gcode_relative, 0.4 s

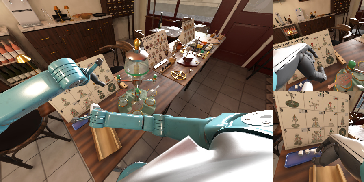R 516 100 51, 19 51 -84, 93 -36 -1, 14, tips 15 26 125, 15 67 126, 6 43 74. L 559 -29 249, 15 -48 -86, -94 -33 2, 25, tips 16 -19 106, 16 -74 108, 6 -44 74. Base. Camera 149 -36 573, 60 -30 -74, -45 -89 0

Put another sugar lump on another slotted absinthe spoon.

T1 G91 G1 X16.0 Y12.9 Z-7.1 A2.3 B-1.1 C-5.6 S13.8
T2 G91 G1 X0.0 Y0.0 Z0.0 A0.0 B0.0 C0.0 S25.2
